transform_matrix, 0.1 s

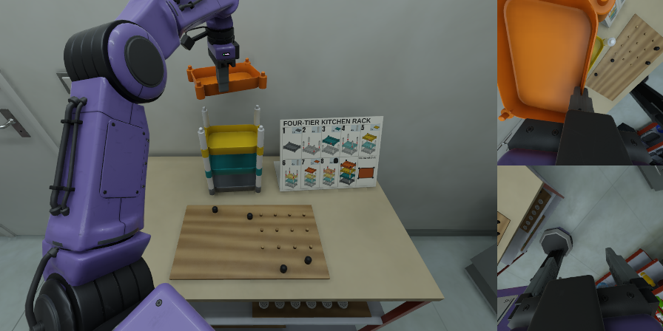R 373 -454 474, 0 0 -100, 0 -100 0, 94. L 567 492 456, 3 7 -100, -52 -85 -7, 2. Base. Head 38 44. Camera 116 50 734, 57 44 -69, 61 -79 0
right matrix: 1.000 0.000 0.000 0.373 0.000 -1.000 0.001 -0.454 0.000 -0.001 -1.000 0.474; gripper: 0.094
left matrix: 0.855 -0.517 0.034 0.567 -0.518 -0.853 0.066 0.492 -0.005 -0.074 -0.997 0.456; gripper: 0.002
base: 0.000 0.000 0.000
head: 0.656 0.761

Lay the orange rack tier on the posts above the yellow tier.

right matrix: 1.000 0.001 0.000 0.373 0.001 -1.000 0.000 -0.454 0.000 0.000 -1.000 0.475
left matrix: 0.729 -0.682 0.055 0.569 -0.684 -0.727 0.062 0.509 -0.002 -0.082 -0.997 0.411; gripper: 0.000
head: 0.654 0.761
